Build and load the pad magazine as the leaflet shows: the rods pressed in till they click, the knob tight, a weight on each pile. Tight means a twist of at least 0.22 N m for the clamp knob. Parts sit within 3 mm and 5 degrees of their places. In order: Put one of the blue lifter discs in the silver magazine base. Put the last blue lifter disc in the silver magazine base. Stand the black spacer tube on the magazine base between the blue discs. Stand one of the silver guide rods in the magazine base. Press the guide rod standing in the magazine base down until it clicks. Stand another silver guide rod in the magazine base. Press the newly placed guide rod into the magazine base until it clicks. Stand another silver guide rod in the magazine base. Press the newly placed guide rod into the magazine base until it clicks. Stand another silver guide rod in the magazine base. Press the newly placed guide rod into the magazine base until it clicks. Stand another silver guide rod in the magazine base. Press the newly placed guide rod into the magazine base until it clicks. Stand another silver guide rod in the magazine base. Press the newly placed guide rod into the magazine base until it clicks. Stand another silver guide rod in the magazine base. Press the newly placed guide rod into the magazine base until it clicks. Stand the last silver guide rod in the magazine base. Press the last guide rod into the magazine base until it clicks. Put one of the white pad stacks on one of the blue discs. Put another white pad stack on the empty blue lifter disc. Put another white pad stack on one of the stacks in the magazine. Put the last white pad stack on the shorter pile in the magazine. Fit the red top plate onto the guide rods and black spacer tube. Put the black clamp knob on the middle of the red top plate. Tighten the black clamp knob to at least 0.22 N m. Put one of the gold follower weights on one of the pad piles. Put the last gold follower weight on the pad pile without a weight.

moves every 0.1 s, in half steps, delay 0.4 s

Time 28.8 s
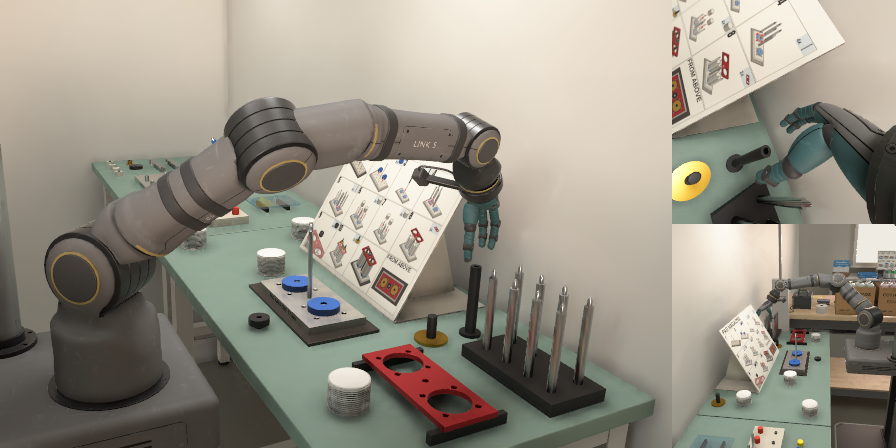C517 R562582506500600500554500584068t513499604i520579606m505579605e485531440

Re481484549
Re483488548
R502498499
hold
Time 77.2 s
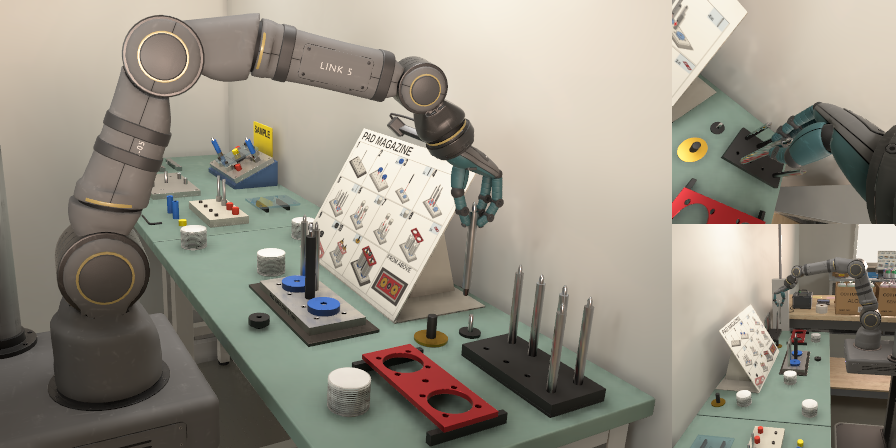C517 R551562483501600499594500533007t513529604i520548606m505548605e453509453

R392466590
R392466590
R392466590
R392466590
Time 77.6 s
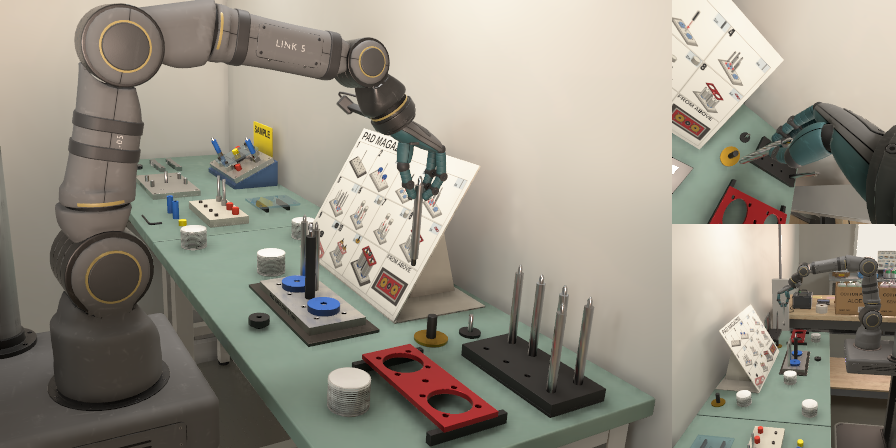C517 R533557498501600499594499533007t513529604i520548606m505548605e441506450

R392466590
R392468590
R392474590
R392486590500500500500
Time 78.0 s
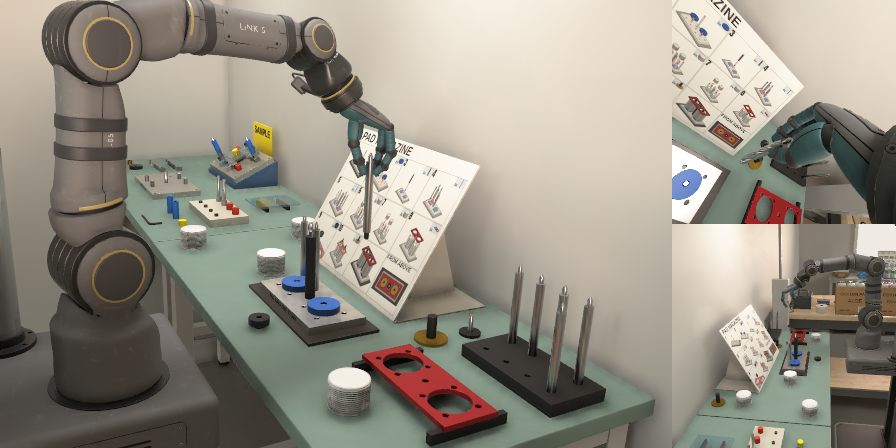C517 R515551513502600500594499533007t513529604i520548606m505548605e434505447

R394514587
R404546579
R425582563502500499500
R447610545
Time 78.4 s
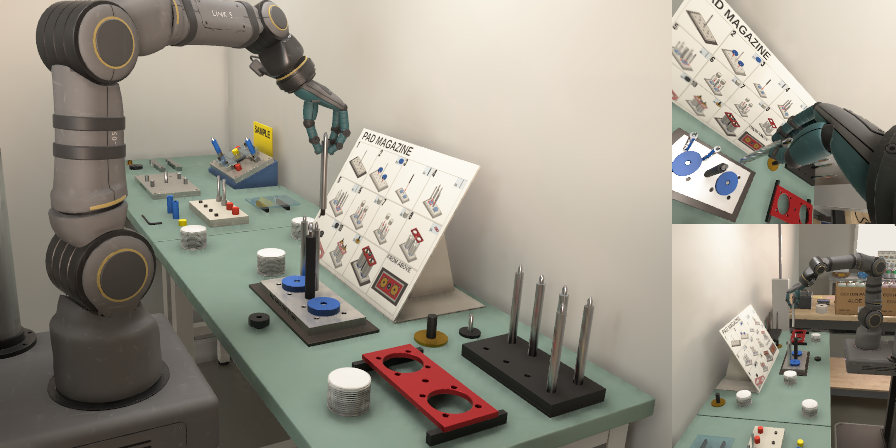C517 R497547528501600500594499533007t513529604i520548606m505548605e433505448

R470630525
R485634510
R495616503
R497590499
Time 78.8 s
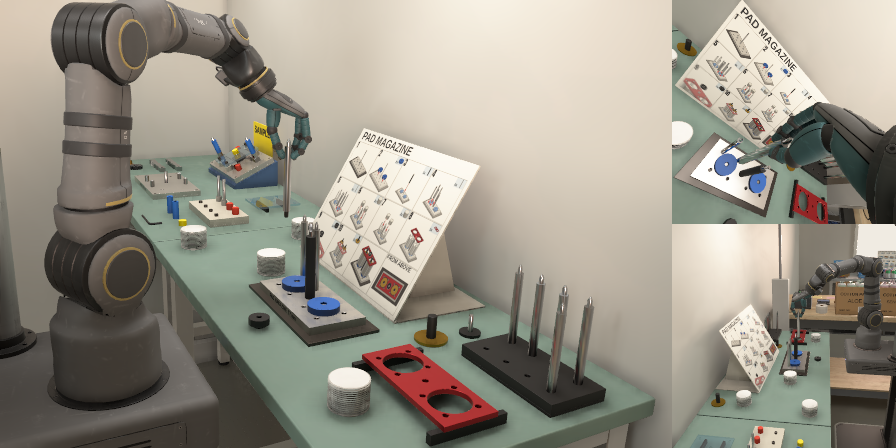C517 R482555541502600500594498533006t513529604i520548606m505548605e435506453

R501554497
hold
hold
R502500499
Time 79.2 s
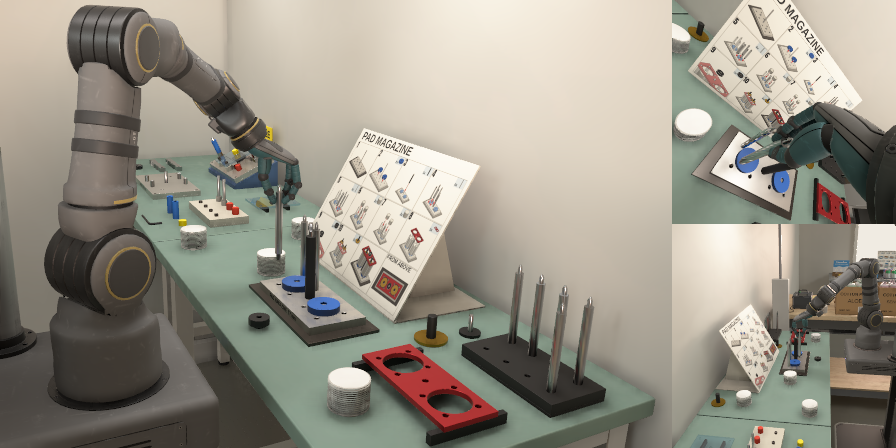C517 R479575543503600500594497533006t513529604i520548606m505548605e438506458

hold
Rt499506498
R502500499501498502500
R503504496503498505500
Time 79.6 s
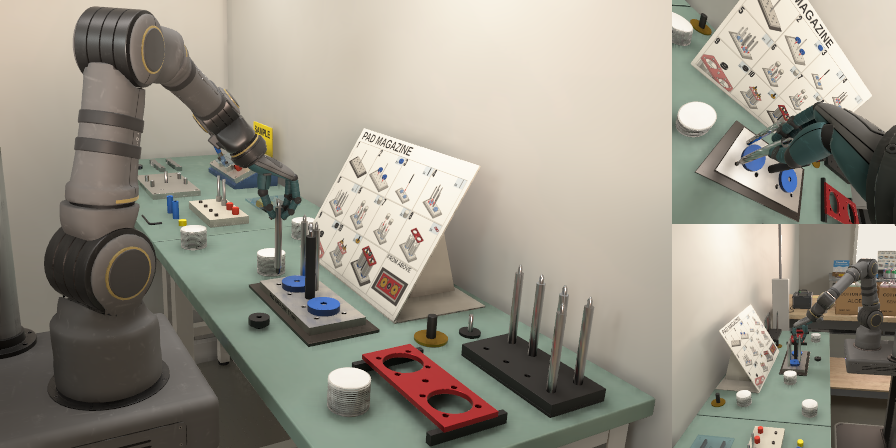C517 R479581543502600501594498533006t513529604i520548606m505548605e439507459

R504510495504498507500
R503514496502500508500
R503516496501500506500
R502516499
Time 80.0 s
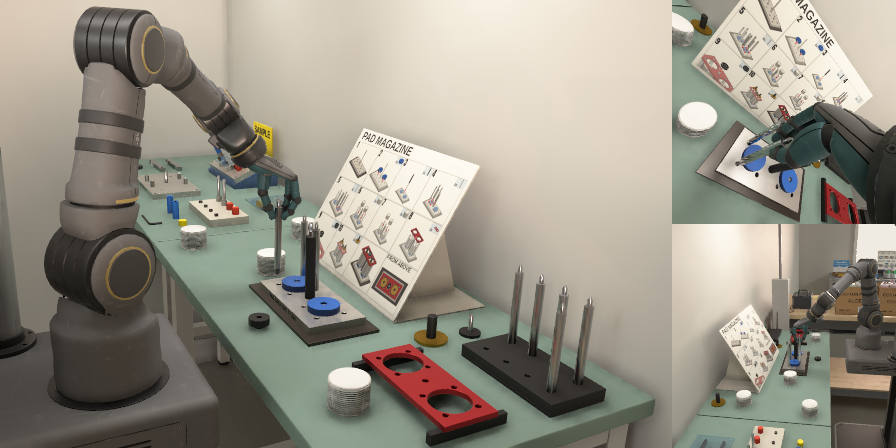C517 R479581543502600501594498534006t512529604i520548606m505548605e439507459

R502516499
R502516499t502506499
R502518499
R502520499
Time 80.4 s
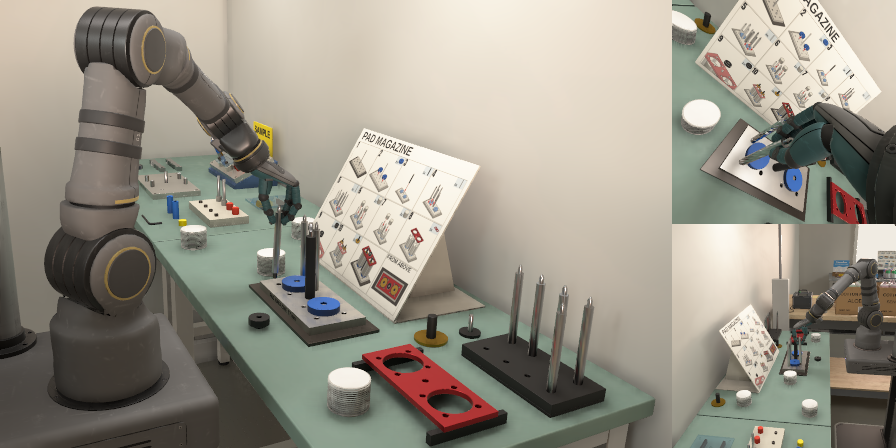C517 R479583543498600502594501534006t512529604i520548606m505548605e439507459

R502518499
R501516497
hold
hold
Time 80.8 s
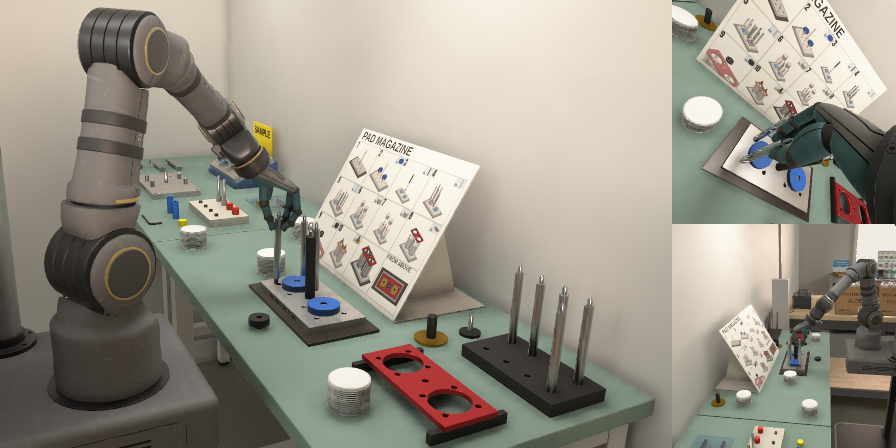C517 R479586543498600502594501534006t513529605i520548606m505548605e440507460

hold
R502494499
R502482499
R502470499
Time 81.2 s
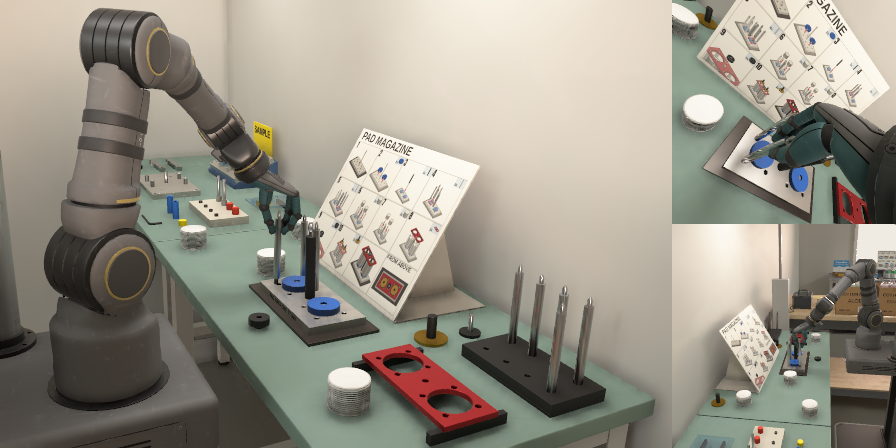C517 R479588543498600502594501534006t513529605i520548606m505547605e440507461

R502464499
hold
R502486499
R502494499
hold
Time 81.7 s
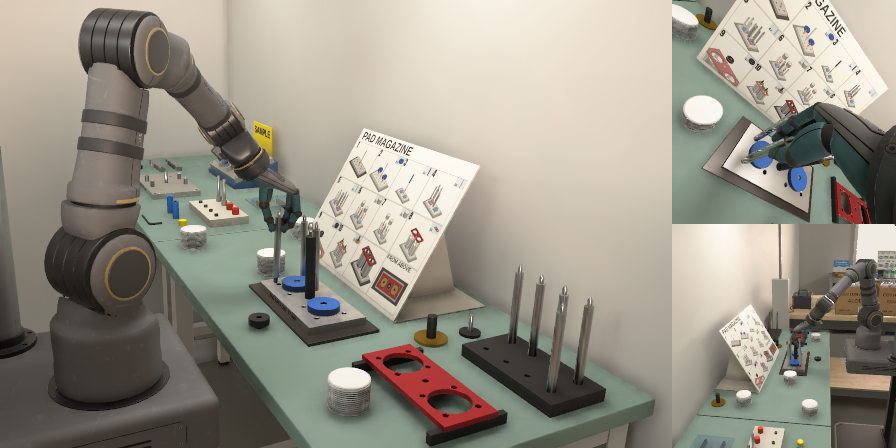C517 R479586543498600502594501534006t513529605i520548606m505548605e440507460

hold
hold
hold
hold
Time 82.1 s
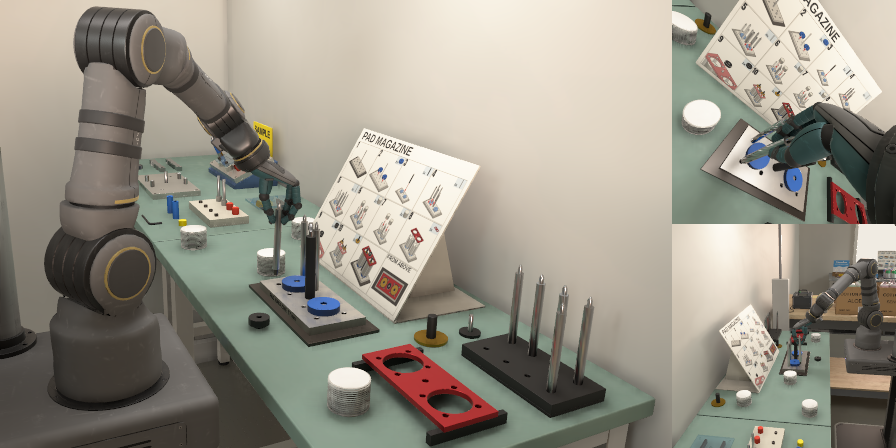C517 R479583543498600502594501534006t513529605i520548606m505548605e439507459

R504498498
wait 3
R503504496501500497500t500507498m500498500
R503510496501500493500
R501516497
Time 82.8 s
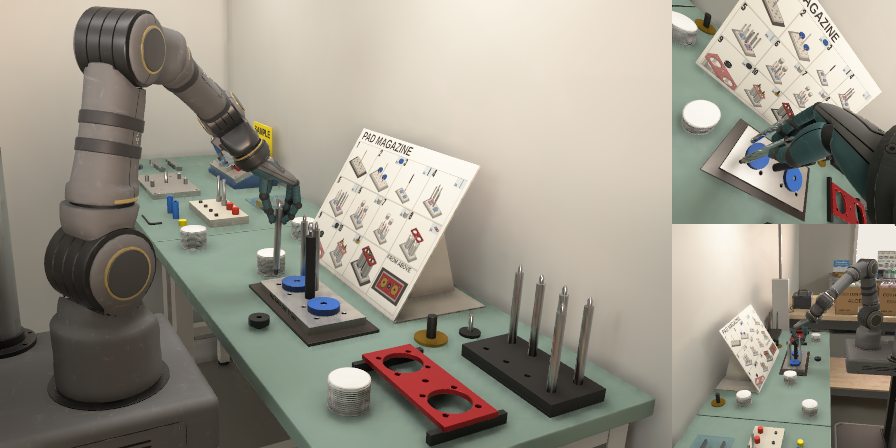C517 R479582543498600502594501534006t513529605i520548606m505548605e439507459

R502518499
R502518499501500497500
R502518499
R502516499
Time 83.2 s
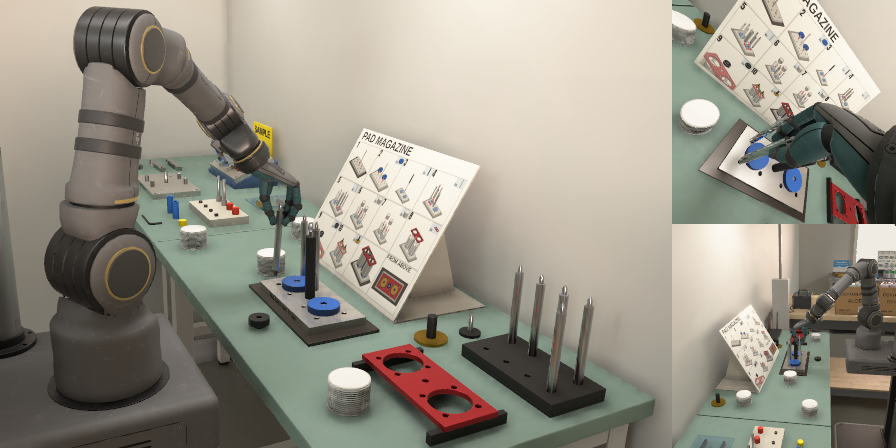C517 R480583542500600502594499534006t513529605i520548606m506548606e439507459

R502516499
hold
hold
hold
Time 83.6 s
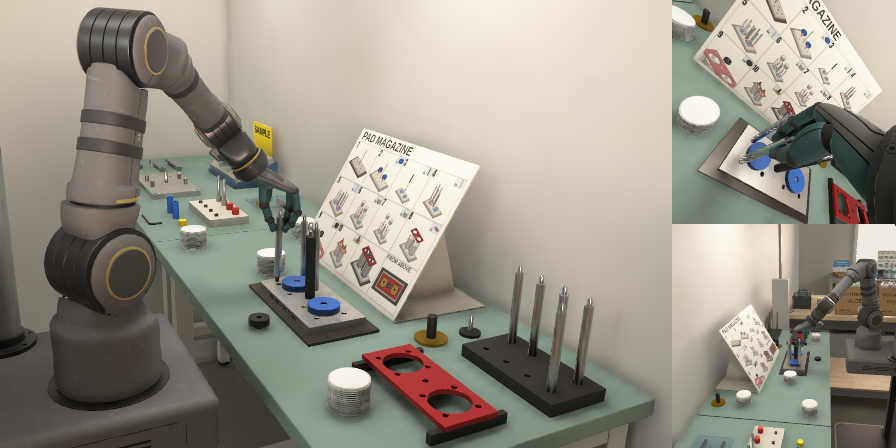C517 R479587542502600502594498534006t513529605i520548606m506548606e439507460

R501494497
R501484497
R501474497
R502468499
R502476499
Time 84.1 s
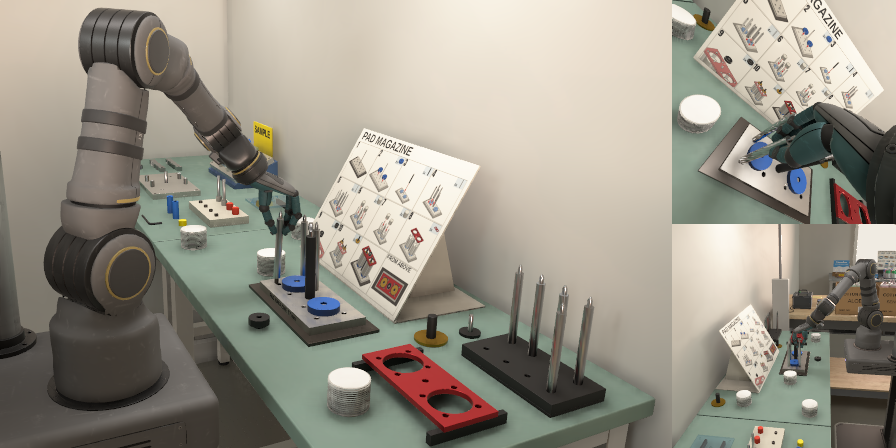C517 R480588543502600503594497534006t513529604i520548606m506548606e440507461

R502486499
hold
hold
hold
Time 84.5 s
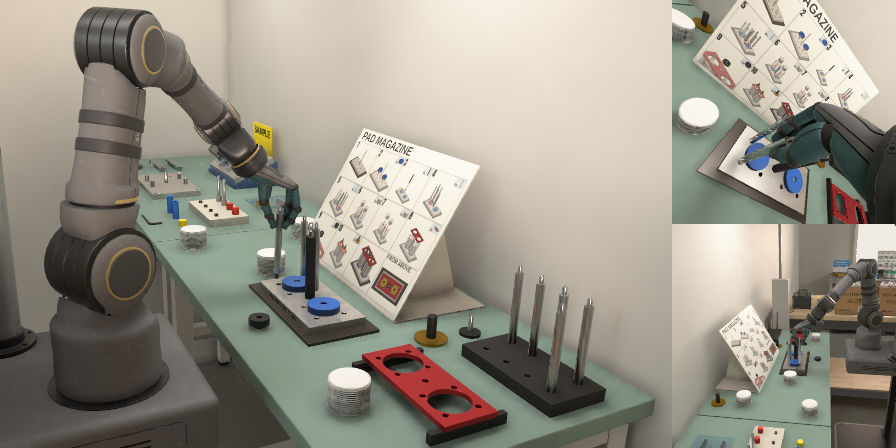C517 R479584542502600503594498534006t513529605i520548606m506548606e439507459

R502504499498502496500
R500508500495502491500
R500512500
R500514500
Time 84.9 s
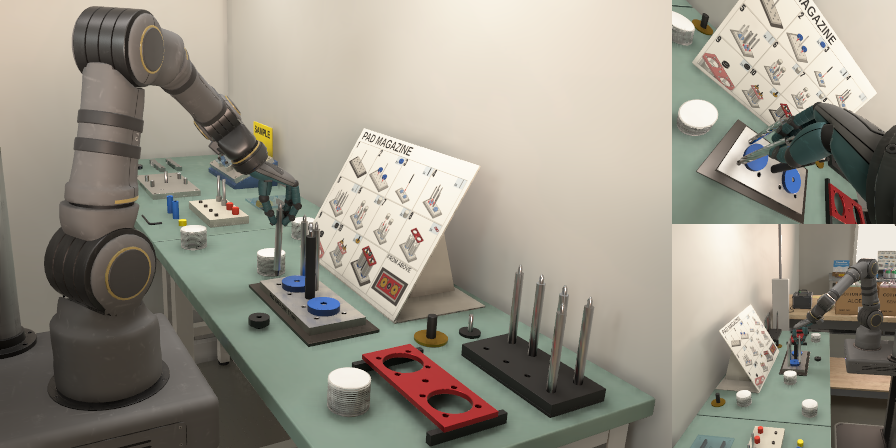C517 R479583542502600503594497534006t513529605i520548606m506548606e439507459

R500516500
R502516499
R502516499
R502514499
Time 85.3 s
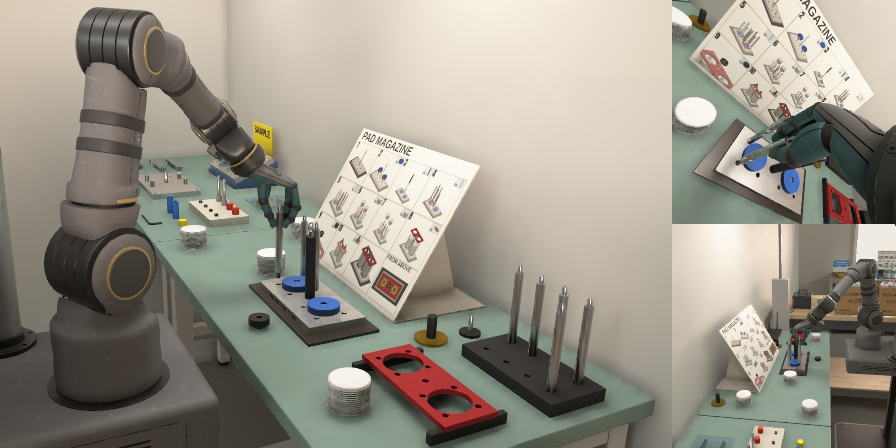C517 R479584542505600501594495533006t513529605i520548606m506548606e439507460

R502510499t501506498m500497498
hold
hold
hold
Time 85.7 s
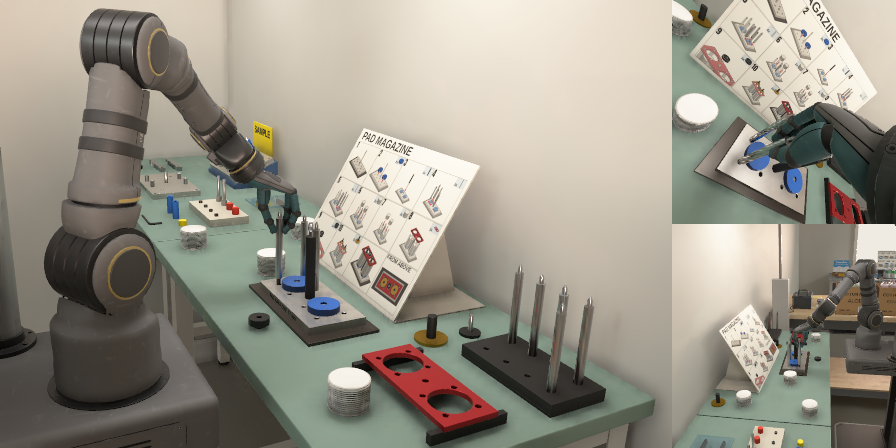C517 R479587543506600500594495533006t513529605i520548606m506548606e440507461

R501504497
R502508499
R502508499
R502504499
hold
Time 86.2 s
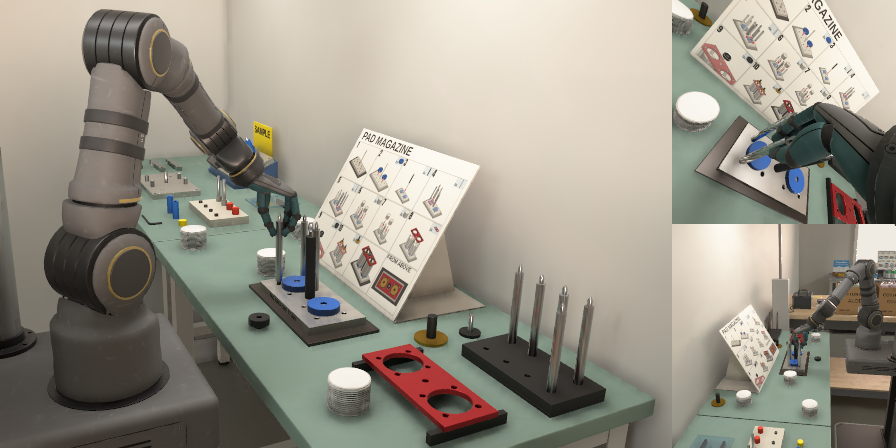C517 R479588543506600500594495533006t513529604i520548606m506548606e440508462

hold
hold
Rt501503499i500498499m500499499
Rt500501500i500499500m500499500
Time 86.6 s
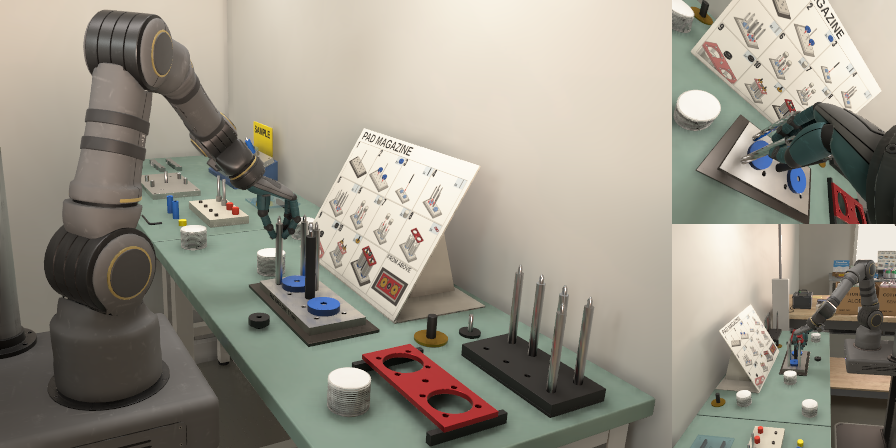C517 R479590543506600500594495533006t513529604i520548606m506548606e440508463

Rt500499500i500501500m500501500
R502496499t500498500i500502500m500502500
R502486499501498502500t500498500i499503500m500503500
R502474499500498504500t500497500i500503500m500503500
R502464499499498507500t500496500i500506500m500506500
R501462497499500510500t500497500m500504500
R502472499
hold
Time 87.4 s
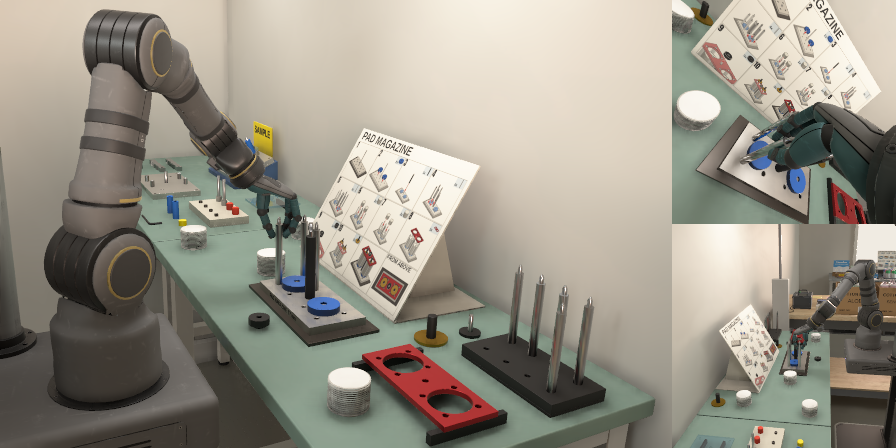C517 R479589543505600501594495534011t513526605i520550606m506551606e440508462

hold
hold
hold
Rt500506500i500493500m500494500
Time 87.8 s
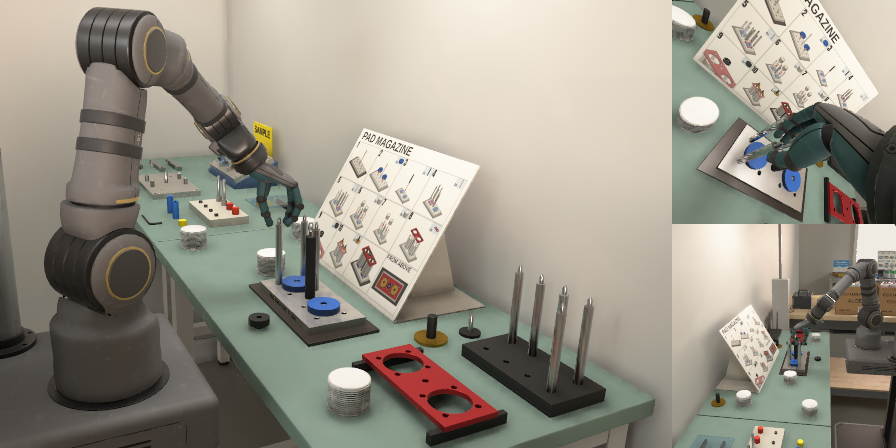C517 R479583542501600500594499534019t513523605i520555606m506555606e439507460

hold
Rt500506500i500492499m500494499
Rt500505500i500492499m500493499
Rt500505500i500493500
Rt500505500m500495500
Rt500503499i499499499m499499499
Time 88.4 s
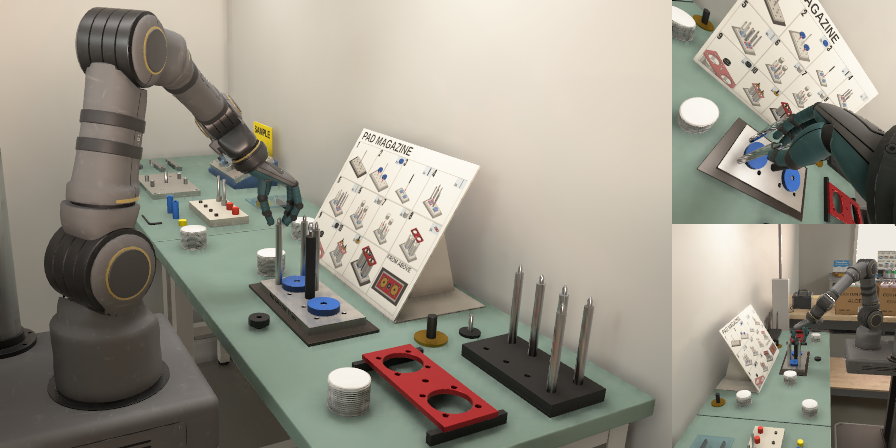C517 R479583543501600500594499534012t513527605i520551606m506551606e439507460

Rt500507497i499498498m499497498
Rt501510496i499498498m499496497
Rt501507497
R502502499t500507498i499497499m500494498
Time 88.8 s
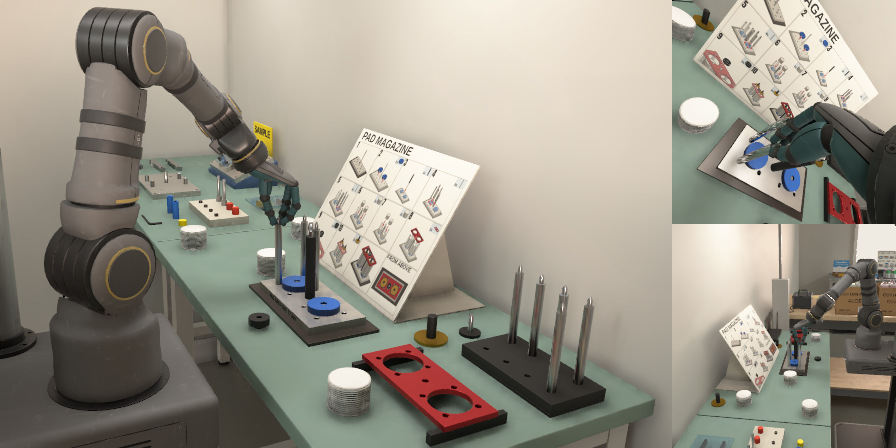C517 R479583543501600500594499534002t513530605i521544606m506546606e439507460

R502506499
R502512499
R501518497
R501522497t500510497
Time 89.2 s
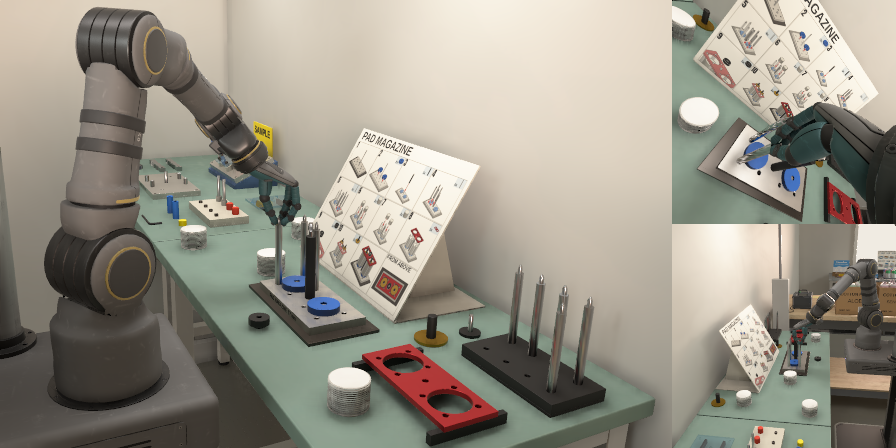C517 R479583543501600500594499534001t513532604i520544605m505547605e439507460

R501526497t500511496m499495497
R501526497t501511496i499496499
hold
R501518497
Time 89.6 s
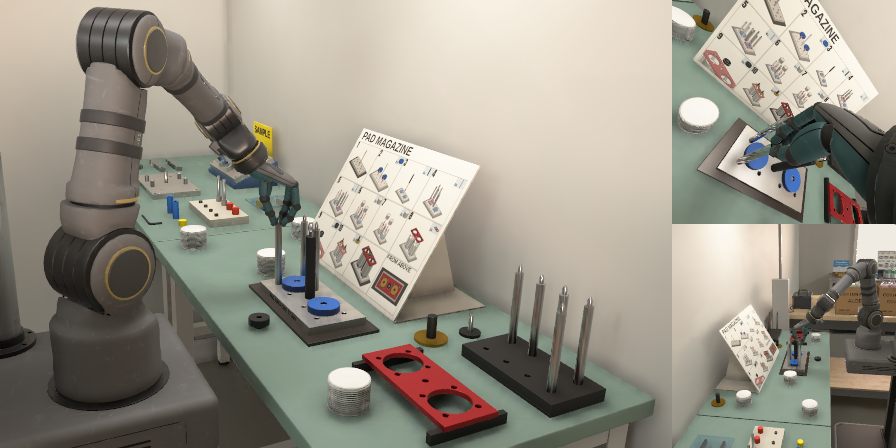C517 R479584543501600500594499534001t513531605i520543605m506546605e439507460

R501508497
R501498497
R502492499
R502490499
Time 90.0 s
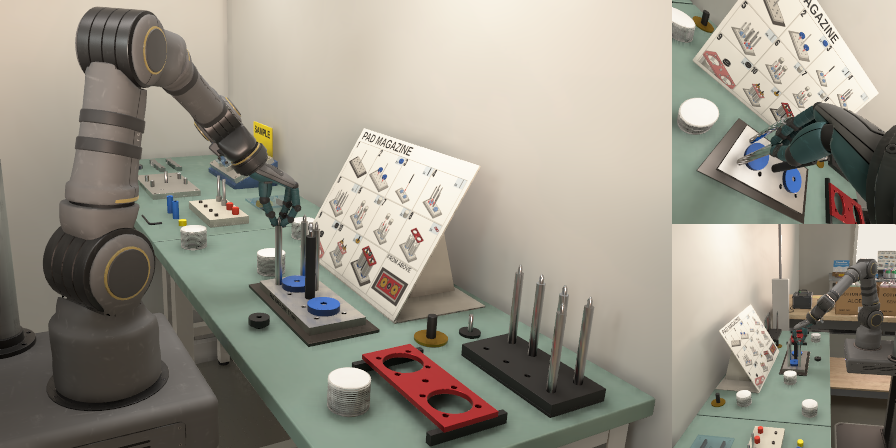C517 R479584543502600501594498534000t513532604i520543605m505546605e439507460

Rt501509497
Rt500507498i499496498m500495498
Rt500508498
Rt501510497i499495498m500494497
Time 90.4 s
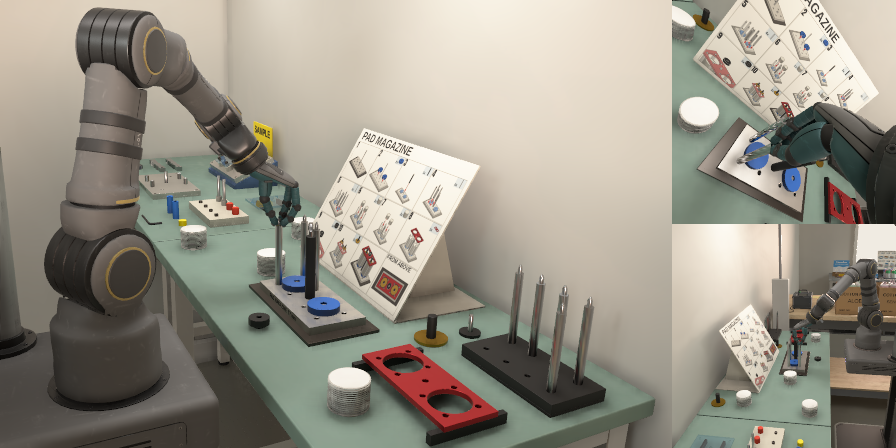C517 R479584542501600500594499534000t513532604i520544605m505546605e439507460

hold
Rt501510496i499496498
Rt500505498i500501500m500502500
Rt500495499i500509500m501509501
Rt500489500i501513501m501514501
